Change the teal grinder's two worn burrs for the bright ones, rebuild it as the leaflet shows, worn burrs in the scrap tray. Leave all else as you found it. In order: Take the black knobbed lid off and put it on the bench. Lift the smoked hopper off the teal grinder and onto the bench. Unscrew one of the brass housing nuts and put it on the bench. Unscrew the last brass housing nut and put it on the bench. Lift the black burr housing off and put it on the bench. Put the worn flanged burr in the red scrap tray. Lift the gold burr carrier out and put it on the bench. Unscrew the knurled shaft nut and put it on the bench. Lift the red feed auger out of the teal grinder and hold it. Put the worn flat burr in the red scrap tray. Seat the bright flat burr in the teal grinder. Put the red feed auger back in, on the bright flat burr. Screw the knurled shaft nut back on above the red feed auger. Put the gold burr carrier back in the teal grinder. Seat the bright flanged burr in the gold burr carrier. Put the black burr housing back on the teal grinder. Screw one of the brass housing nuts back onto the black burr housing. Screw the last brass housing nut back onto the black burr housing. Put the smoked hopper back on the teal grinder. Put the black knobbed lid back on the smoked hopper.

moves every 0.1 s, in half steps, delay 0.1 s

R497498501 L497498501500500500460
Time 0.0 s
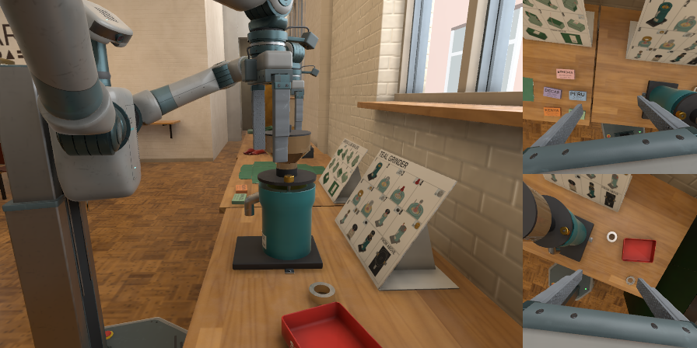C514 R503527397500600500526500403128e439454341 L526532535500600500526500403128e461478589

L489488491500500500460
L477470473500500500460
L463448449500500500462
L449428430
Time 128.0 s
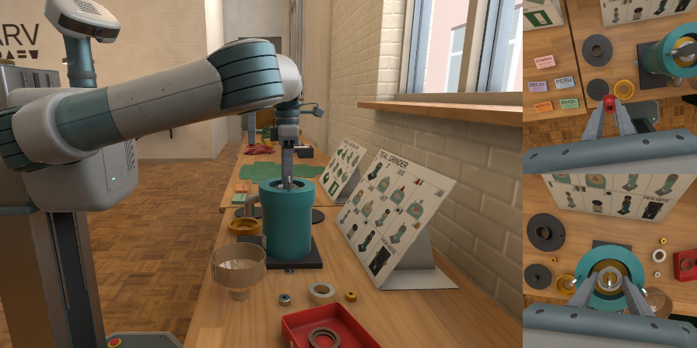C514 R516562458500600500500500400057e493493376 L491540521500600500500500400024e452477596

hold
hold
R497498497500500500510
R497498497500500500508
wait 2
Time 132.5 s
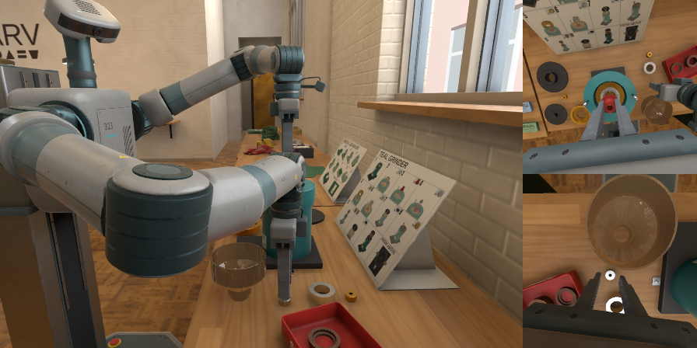C514 R511603403500600500515500599042e472529327 L516546458500600500500500400024e486472538

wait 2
L497502501
L497506501
L496512500
L497514501
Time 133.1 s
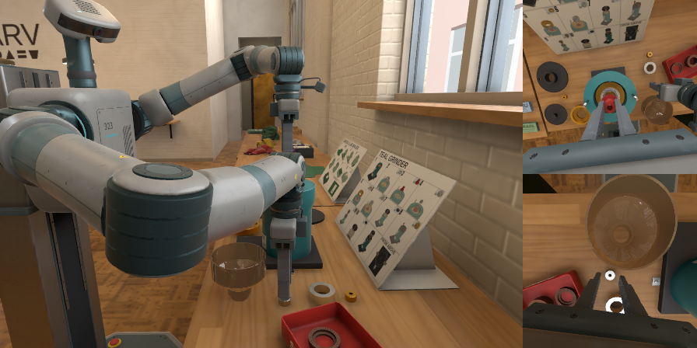C514 R511603403500600500515500599042e472529327 L516547458500600500501500400024e486472538

L497514501
L497514501
L497512501
L497514501
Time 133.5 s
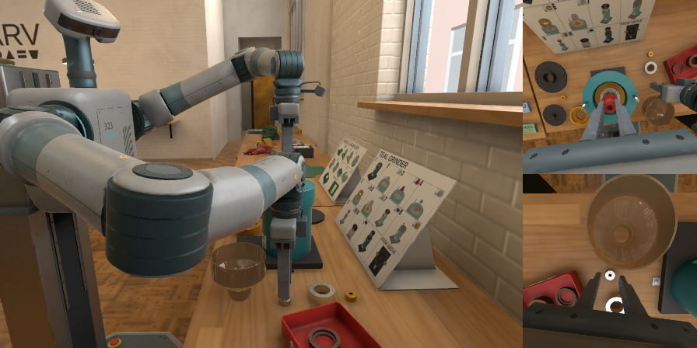C514 R511603403500600500515500599042e472529327 L516549458500600500501500400024e487473538

L497512501
L497514503
L497514503
L498514504
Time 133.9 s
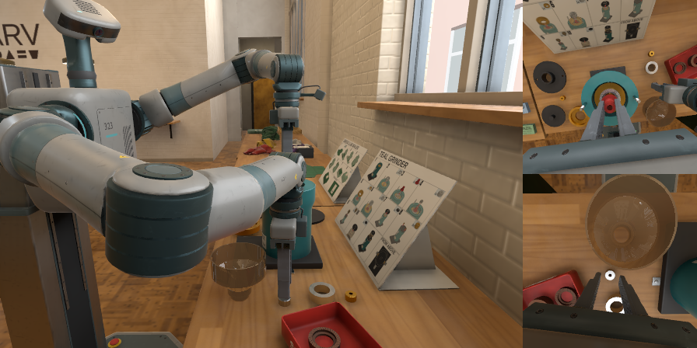C514 R511603403500600500515500599042e472529327 L516552458500600500500500400024e487474538

L499512502
L499512502
L497512501
L497514501
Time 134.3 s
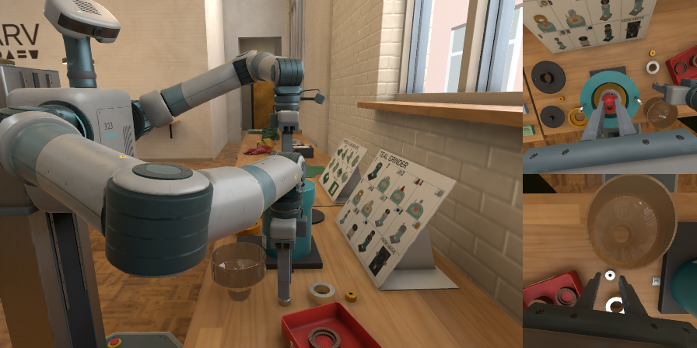C514 R511603403500600500515500599042e472529327 L516554458500600500500500400024e488476538

L497514501
L497514501
L497514501
L497514503
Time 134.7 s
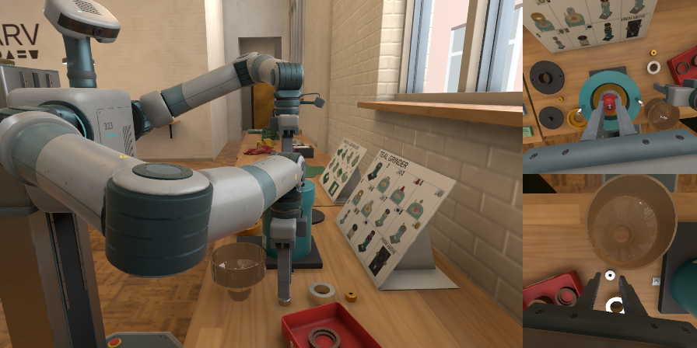C514 R511603403500600500515500599042e472529327 L516556458500600500500500400024e488477538

L498514504
L498512504
L499512502
L497512501e502502494
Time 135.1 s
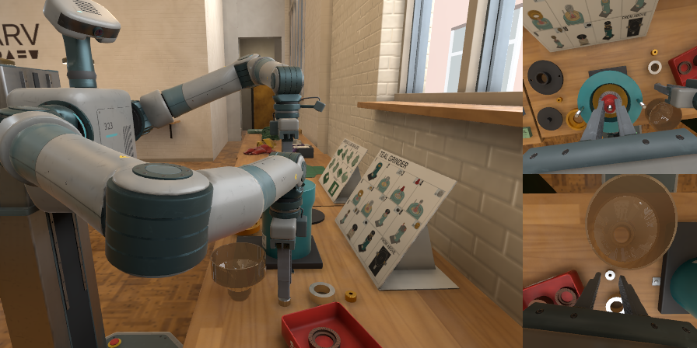C514 R511603403500600500515500599042e472529327 L516559458500600500501500400024e489478538

L497510501e502502496
hold
L499498502
hold
hold
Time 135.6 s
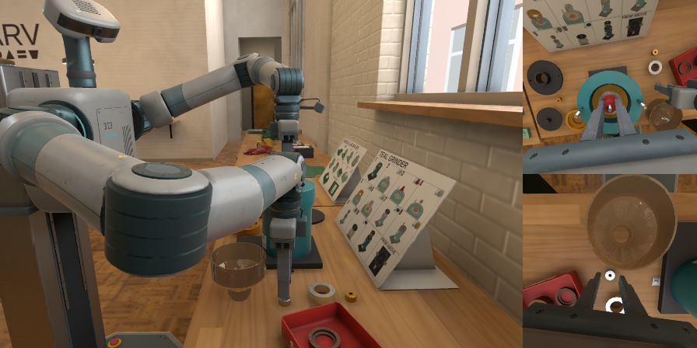C514 R511603403500600500515500599042e472529327 L516559458500600500501500400024e489478538

hold
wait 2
R499514502 L497498501500500500516
R499530502 L497494501
R497544501 L497468501
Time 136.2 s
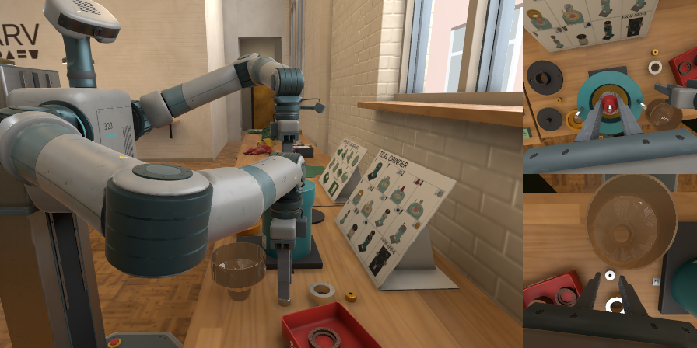C514 R511604403500600500515500599042e472530327 L516559458500600500500500400040e489478538

R497544501 L496436505
R497530501 L482410521500498500500
R497516501500500500474 L466404544500494500500
R497504503 L443424573500486500500
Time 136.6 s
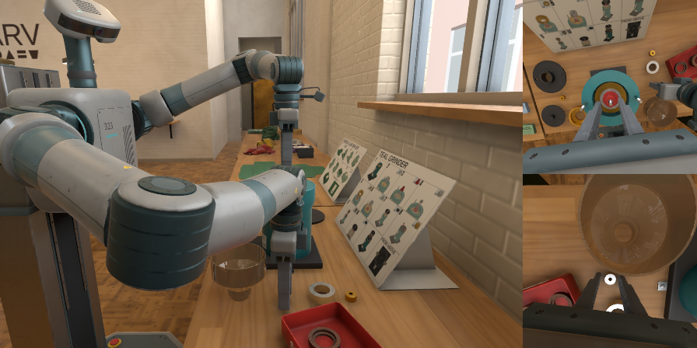C514 R511611402500600500515500599042e472533328 L515550460500600500501500400040e487475539

R498498504 L425452598500478500540e449464600
R498496504 L414478615500472500540e441474616
L407490621500472500540e435482622
R499492502 L405496625500472500540e431492625
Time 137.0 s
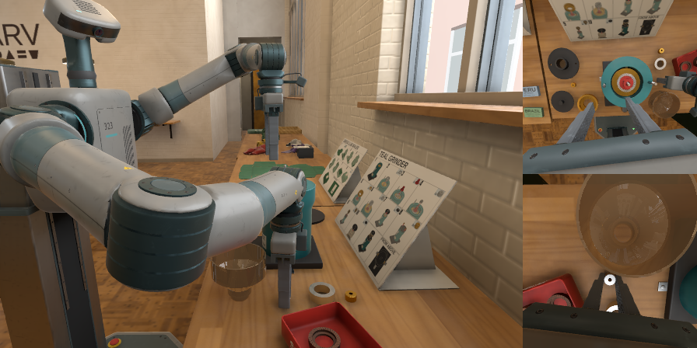C514 R511611403500600500515500599026e472534328 L505543474501600500512500401082e480468552

R498486499 L404504622499472502540e428502622
R498464499501492498500 L412526615501474503514e435514611
R497438501501482498500 L422556601501474503500
R499404502500470500500 L438592578501474503500
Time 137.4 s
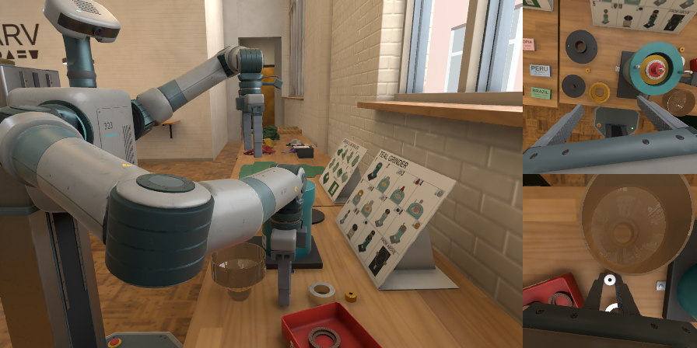C514 R511608403500600500514500599026e472533328 L491544492501600499526499404126e468467572

R499380502498462499500 L455618555501472503500e497560549
R500364504499456502500 L470638535501468503500e516566529
R499358508499452502500 L480646522500466500500e528568512
R499356513499448502500 L486648513500466500500e536574502
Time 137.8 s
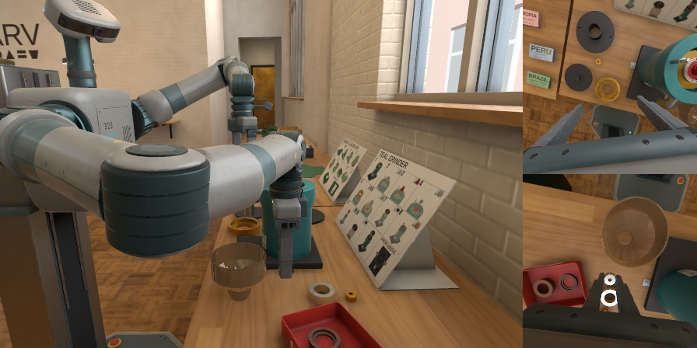C514 R511591403500600500494500600026e472524327 L484562501500600500541500409126e465475582

R498354519500444500500 L489650511500466500500e539580495
R500356526500440500500 L492648508500468500500e541586489
R500358535500436500500 L494644504500472500500e541588485
R502364546499440502500 L495622502500476500500
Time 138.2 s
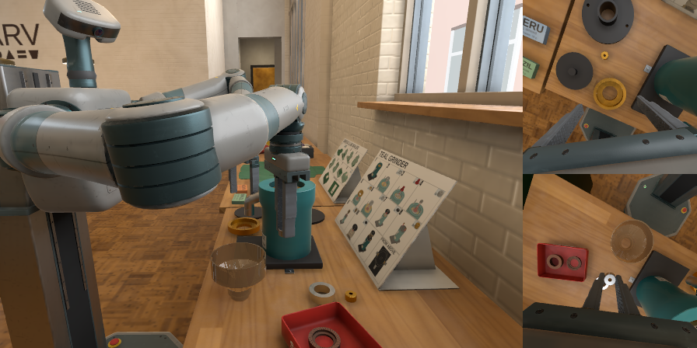C514 R512568406500600500464500593026e474513329 L483586503499600500557501418126e471487581

R503370560499444502500 L496596500499482497500
R504384578500450500500e542434579 L497558501
R506400598500452500500e547436594 L497530501
R507428616498454499500 L498510499500498500500
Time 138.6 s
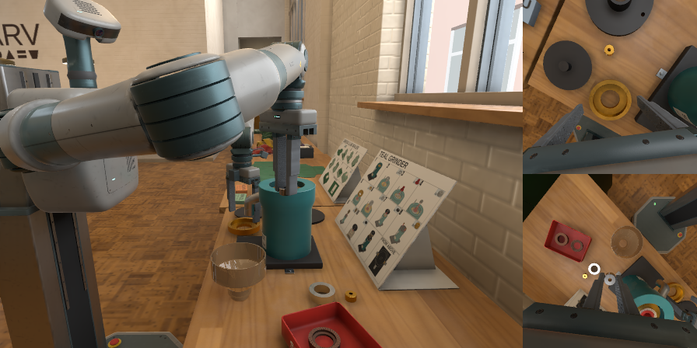C514 R512549416500600500438500578026e479502338 L483601503500600500565500424126e476498580

R509456630500454500500 L498502499
R511480637500454500500
R511492642501454498500
R511502642501454498500e543498629
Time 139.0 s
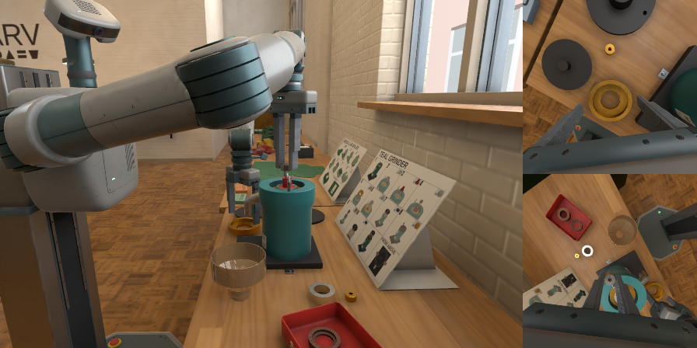C514 R514542435499600499420500560026e487496355 L483602503500600500565500424126e476499580

R510512635501454498500e536504624
R506528607501466498500e526514596
R503538573e518522564
R501534539
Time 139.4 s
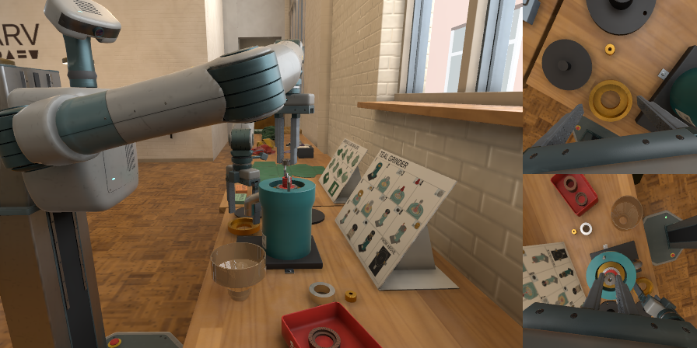C514 R516544455500600499409500541026e494495375 L483602503500600500565500424126e476499580

hold
hold
hold
hold
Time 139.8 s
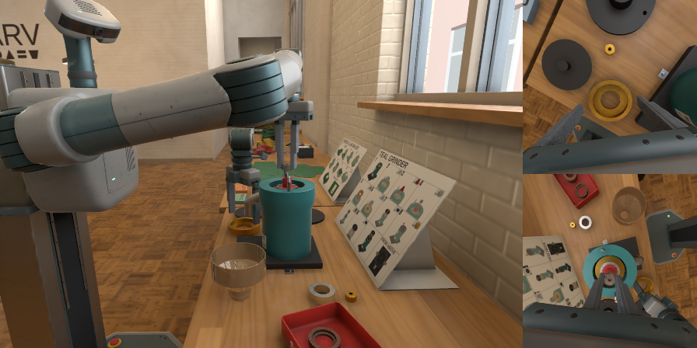C514 R516548459500600499408500539026e495498379 L483602503500600500565500424126e476499580

hold
hold
R498498495 L499498497
L500498496
R498498495
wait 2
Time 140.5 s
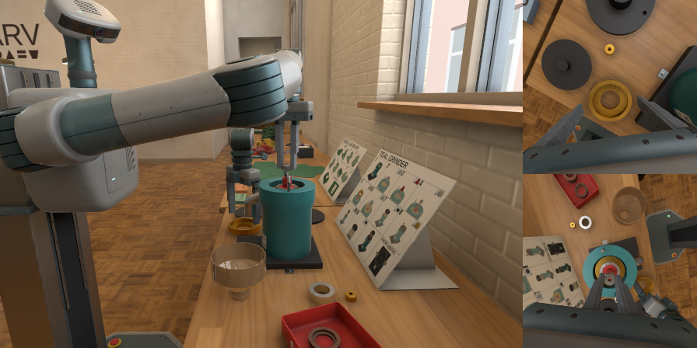C514 R516548459500600500408500539026e495498378 L483602503500600500565500424126e476499579

hold
R498500499
R498504499
R498508499
R498512499
R498512499
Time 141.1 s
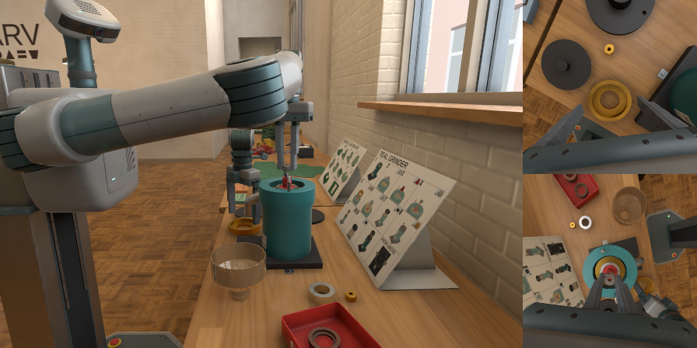C514 R516549459500600499408500539026e495498378 L483602503500600500565500424126e476499579

R498514499
R498512499
R496514498
R497512497
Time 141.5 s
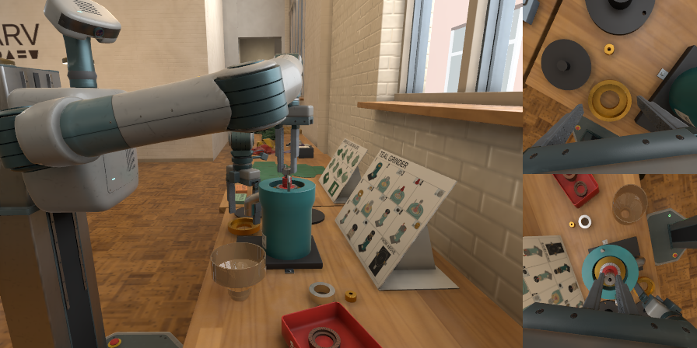C514 R516551459500600499408500539026e495500378 L483602503500600500565500424126e476499579

R497512497
R499510497
hold
R499498497
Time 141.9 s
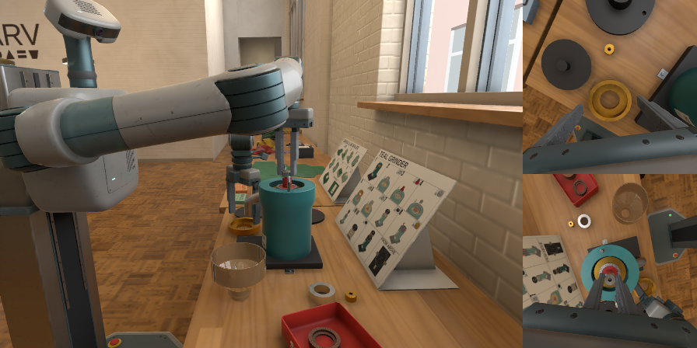C514 R516552459500600500408500539026e495501378 L483601503500600500565500424126e476499579

hold
hold
hold
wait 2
R499500497500546500500
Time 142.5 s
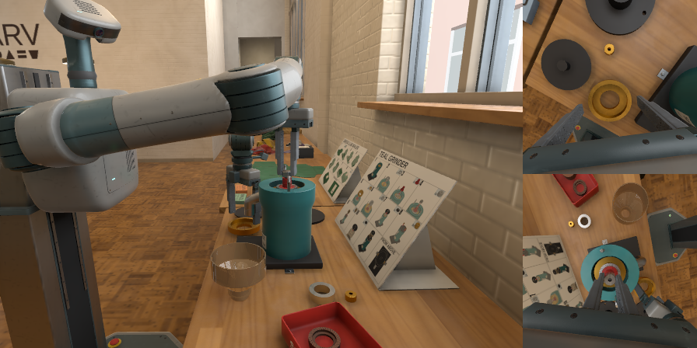C514 R516552459500600500408500539026e495501378 L483602503500600500565500424126e476499579

R499500497500592500500
R499500497500630500500e497488497
R497500497501646498500
R497500497501652498500
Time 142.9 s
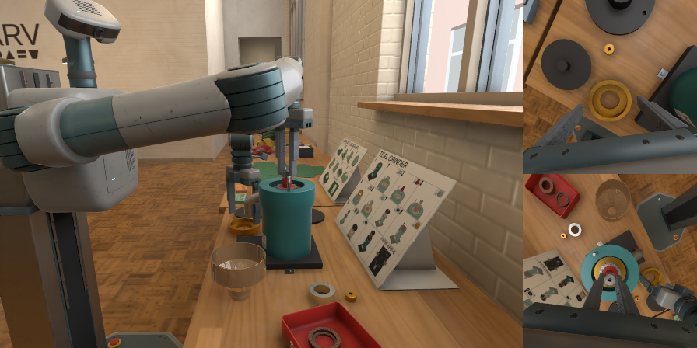C514 R516552459500600500428500569026e495500378 L483601503500600500565500424126e476499579

R496500498501654498500e496482498
R496500498500654500500
R496500498500656500500e496478500
R496500498500656500500
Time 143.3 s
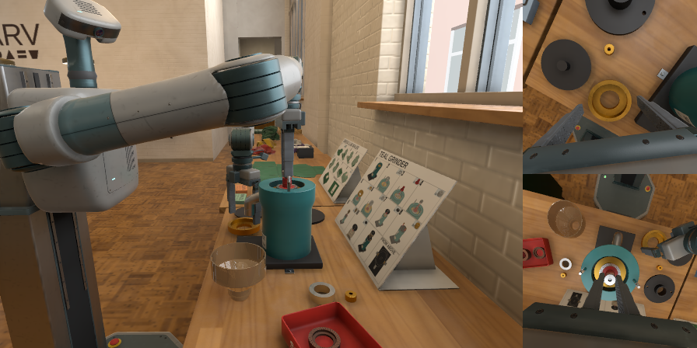C514 R516553458500600500501500600026e494497377 L483602503500600500565500424126e476499579

R496500498501656498500
R498500499501654498500e494474499
R498500499501654498500
R498500499501654498500
